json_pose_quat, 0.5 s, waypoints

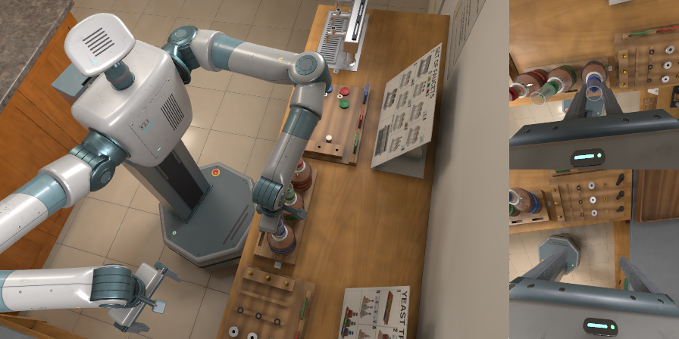R 427 -431 383, 0 0 -100, 0 -100 0, 128. L 554 -72 233, 0 0 -100, 26 -97 0, 34. Base. Camera 819 -334 1345, -34 31 -89, 84 52 -14
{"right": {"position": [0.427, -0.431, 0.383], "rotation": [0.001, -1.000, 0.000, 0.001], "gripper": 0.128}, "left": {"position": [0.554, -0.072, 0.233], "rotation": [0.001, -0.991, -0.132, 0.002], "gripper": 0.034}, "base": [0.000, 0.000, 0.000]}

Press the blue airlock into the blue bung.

{"left": {"position": [0.554, -0.072, 0.216], "rotation": [0.000, -0.991, -0.132, 0.000], "gripper": 0.024}}
